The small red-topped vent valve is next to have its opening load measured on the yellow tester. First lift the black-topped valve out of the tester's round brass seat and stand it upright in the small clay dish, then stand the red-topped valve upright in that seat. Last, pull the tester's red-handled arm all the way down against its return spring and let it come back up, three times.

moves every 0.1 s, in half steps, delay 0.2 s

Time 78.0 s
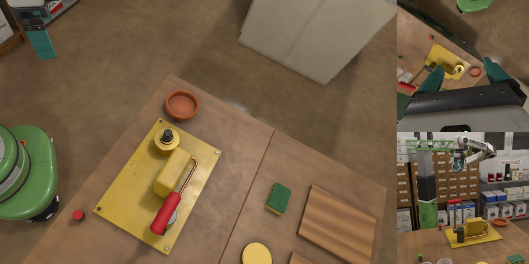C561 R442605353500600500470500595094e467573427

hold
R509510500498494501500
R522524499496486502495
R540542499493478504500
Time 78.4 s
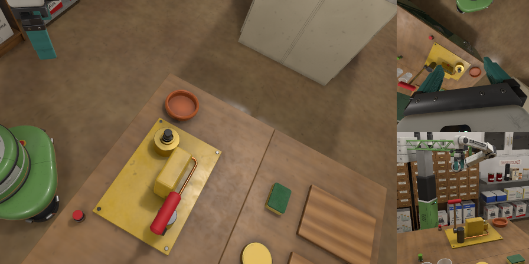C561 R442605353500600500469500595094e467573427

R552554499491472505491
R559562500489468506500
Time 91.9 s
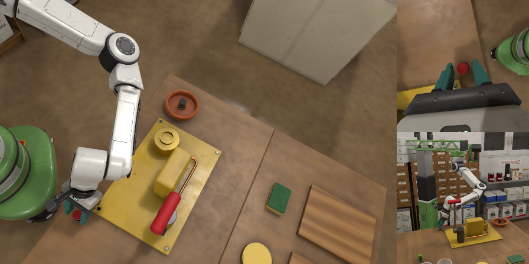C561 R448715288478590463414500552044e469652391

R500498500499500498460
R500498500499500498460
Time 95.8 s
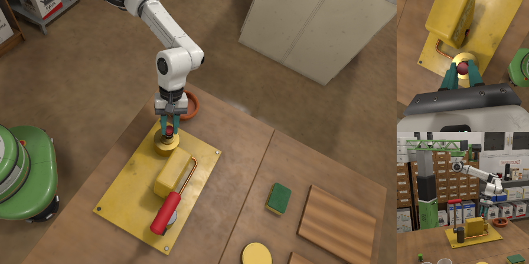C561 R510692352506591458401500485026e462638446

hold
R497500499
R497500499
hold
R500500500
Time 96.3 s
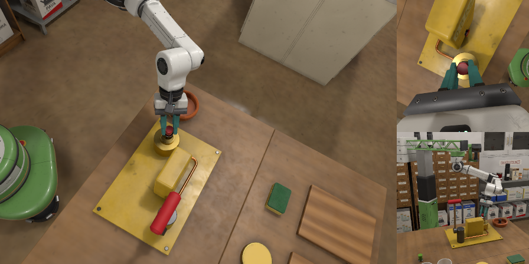C561 R510692351506591458401500485026e462638446

R498514501
R496528502
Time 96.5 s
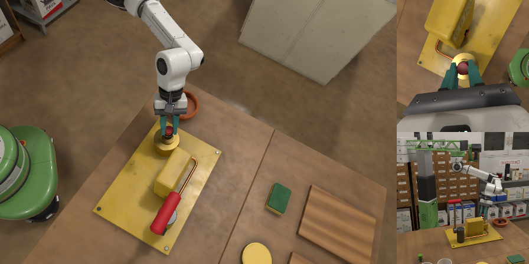C561 R510692351506591458401500485026e462639446

R496532502
R499526503500498500524
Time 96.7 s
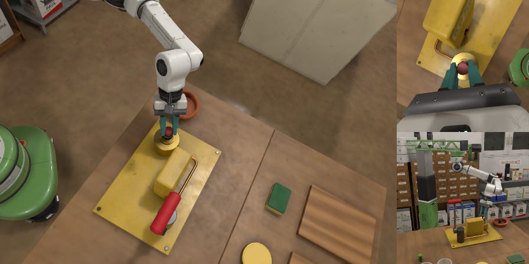C561 R510694352506591458401500485026e462639446

hold
R500504500
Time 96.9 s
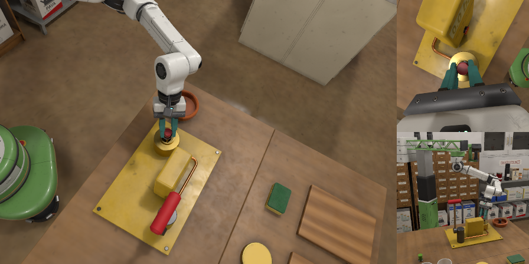C561 R509698352506591458401500485026e461642446

hold
hold
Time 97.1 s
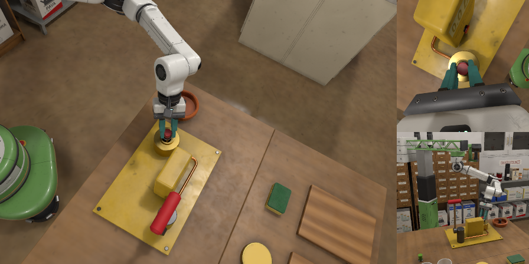C561 R509699352506591458401500484027e461643446

hold
hold
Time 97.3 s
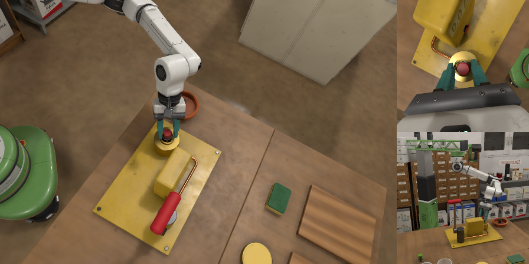C561 R509699352506591458401500484040e461643446

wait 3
R499472498
R498444496501502497500e510466506
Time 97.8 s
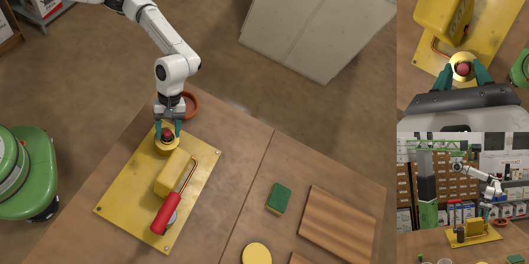C561 R509699352506591458401500484050e461643446

R499420485501508493500e520450499
R499410469501514488503e524448489
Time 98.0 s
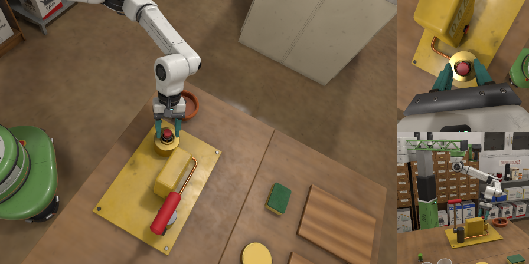C561 R509699352506591458401499484050e461642446

R500408453500516484500e527448479
R498408445500518484505e530446471
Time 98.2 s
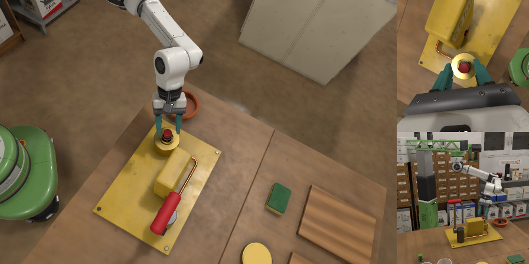C561 R509691351507591458401501486050e463637446

R498410437500520484500e531448461
R497414431499520482500e530450454
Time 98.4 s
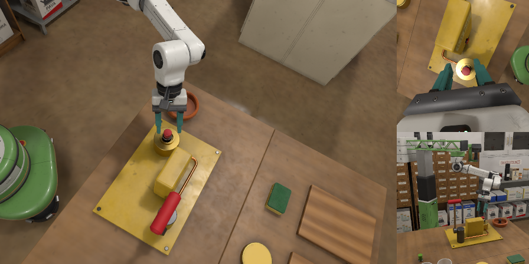C561 R509679346510590458401508493050e466631444

R496418425499518482500e529450448
R497420422500518484504e528448442
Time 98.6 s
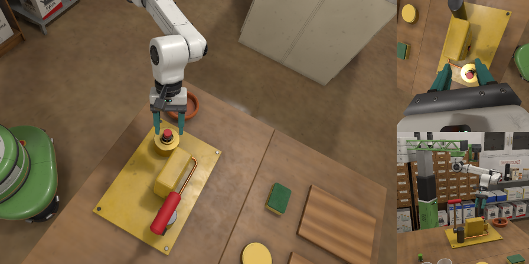C561 R509669339512589457401514500055e469625440

R499422421500518484500e524450439
R496424420499520482500e522450439
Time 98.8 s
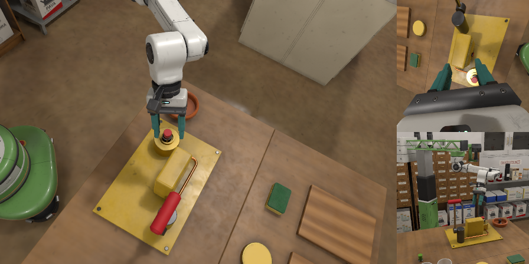C561 R508661331515589456402520507055e472620434

R496424420498520483500
R498426420500518484504
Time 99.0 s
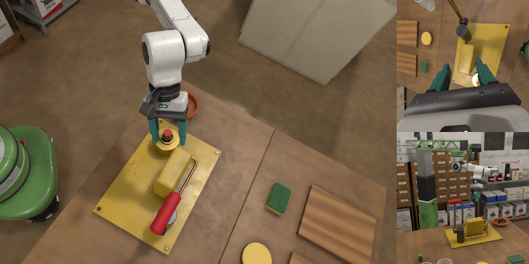C561 R508654325517588455404524512059e475614427

R496424416499518482500
R495436414499518482500e507456424
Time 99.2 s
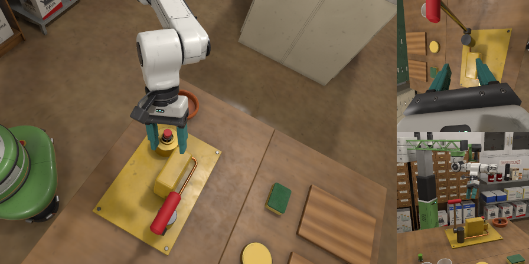C561 R508644314519586453408532521059e477609420

R504468414499520482500e503474430
R512506416499520480495e503500430
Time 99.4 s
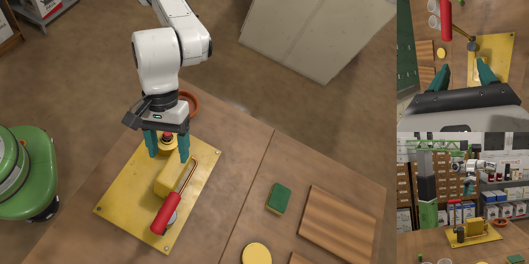C561 R508638308521586453410536525063e478604412

R518540431499516485500e503524446
R521556450499510489485e502534458
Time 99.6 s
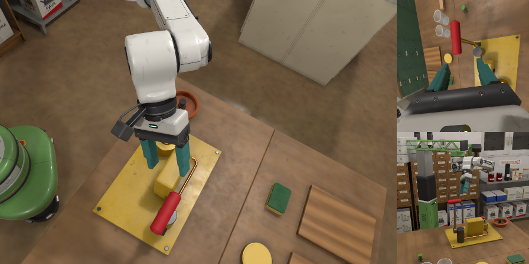C561 R507632296524584451416543533063e479601404

R520556465e501532468
R514546475499502498500e500526475
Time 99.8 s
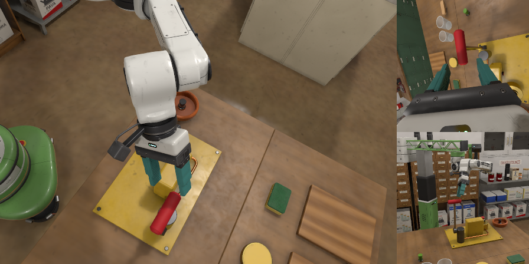C561 R509634290525582449420547537063e479603398

R507526487
R503508496
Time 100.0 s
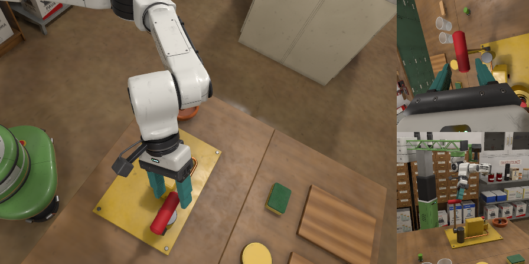C561 R511642284526581448423550540053e479607394

hold
R500498500500500500474
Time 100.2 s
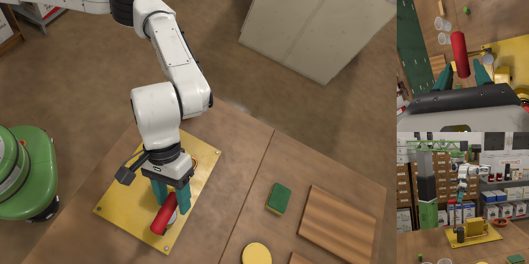C561 R512645282526581448423550540048e479608393

hold
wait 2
R500500500
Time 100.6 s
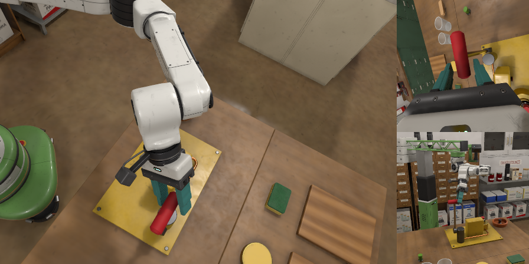C561 R512645282526581448423550540048e479608393

hold
hold
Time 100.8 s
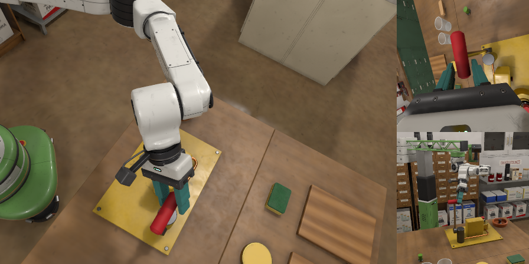C561 R512645282526581448423550540036e479608393

hold
R502498499
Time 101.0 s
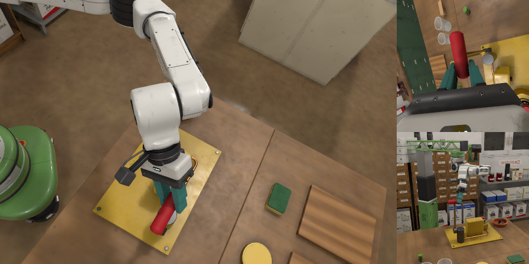C561 R512645282525581448423550540029e479609393

R502498499500500500490
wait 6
R479500511496500493500
R453502523492500486500
R429510536490500481500
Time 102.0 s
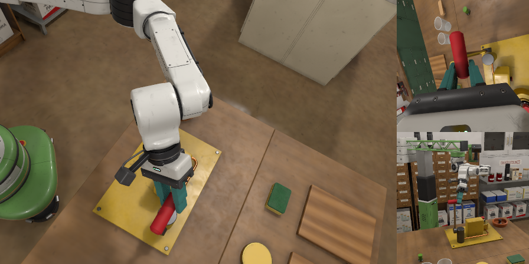C561 R512645282525581448423550540029e479609393

R414522544488500477500
R409538546489500474500
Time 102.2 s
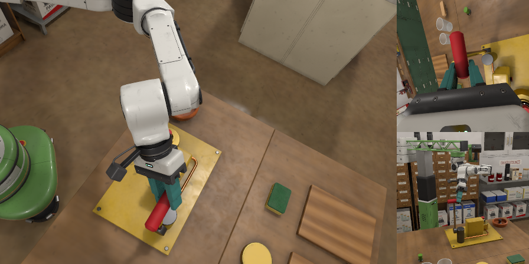C561 R508645285530578446426555538029e479608398

R411550545489502476500
R416560543490502478500e488618545
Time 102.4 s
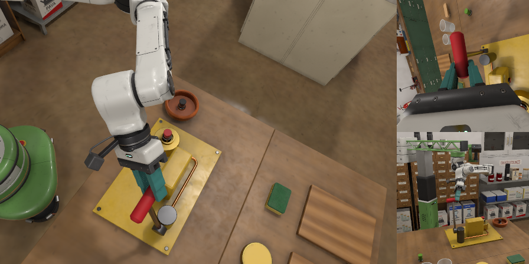C561 R499646289538572442432564535028e479608406

R423570539490500478500e473676535
R433580536489500476500e451688535
